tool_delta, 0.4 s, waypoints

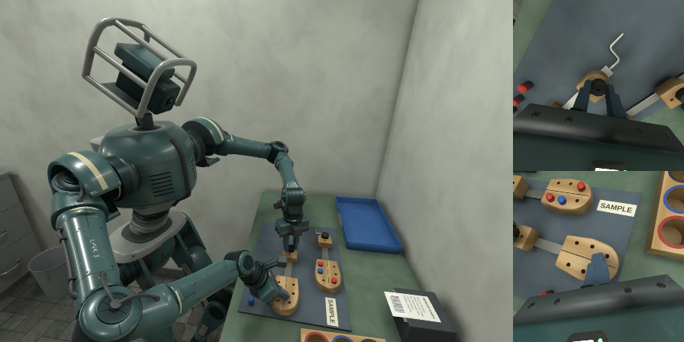R 82 626 525, 61 77 20, 30 1 -95, 0. L 125 620 725, 0 100 0, 94 0 34, 27. Base. Camera 678, 0 40 92, 100 0 0

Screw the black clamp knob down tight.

R497500504500499500500 L500500500500500445511 B500500500
